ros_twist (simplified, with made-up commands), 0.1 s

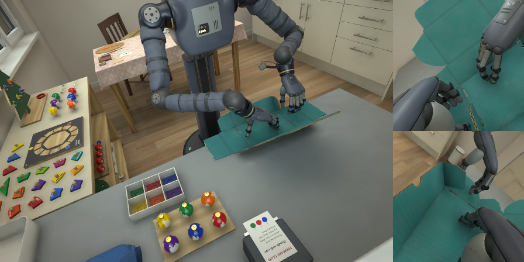R 488 24 774, 2 3 -100, 7 100 3, 96, tips 13 -12 123, 21 102 125, 4 107 124, -12 107 121, -28 104 102. L 456 176 802, 3 -11 -99, -99 10 -4, 37, tips 16 -21 124, 21 -73 126, 4 -73 125, -13 -73 122, -27 -76 109. Base. Camera 1078 -374 1410, -74 17 -65, 36 92 -17

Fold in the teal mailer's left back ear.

right_twist: {linear: {x: 0.000, y: 0.000, z: 0.000}, angular: {x: 0.00, y: 0.00, z: 0.00}}
right_gripper: {position: 0.096}
right_thumb: {thumb_x: 0.000, thumb_y: 0.000, thumb_z: 0.000}
right_index: {index_x: -0.001, index_y: 0.010, index_z: -0.007}
right_middle: {middle_x: 0.000, middle_y: 0.000, middle_z: 0.000}
right_ring: {ring_x: 0.000, ring_y: 0.000, ring_z: 0.000}
right_little: {little_x: 0.000, little_y: 0.000, little_z: 0.000}
left_twist: {linear: {x: 0.165, y: 0.204, z: -0.022}, angular: {x: -0.38, y: 0.32, z: 0.07}}
left_gripper: {position: 0.038}
left_thumb: {thumb_x: 0.000, thumb_y: 0.000, thumb_z: 0.000}
left_index: {index_x: 0.000, index_y: 0.000, index_z: 0.000}
left_middle: {middle_x: 0.000, middle_y: 0.000, middle_z: 0.000}
left_ring: {ring_x: 0.000, ring_y: 0.000, ring_z: 0.000}
left_little: {little_x: 0.000, little_y: 0.000, little_z: 0.000}
cmd_vel: {linear: {x: 0.000, y: 0.000}, angular: {z: 0.00}}
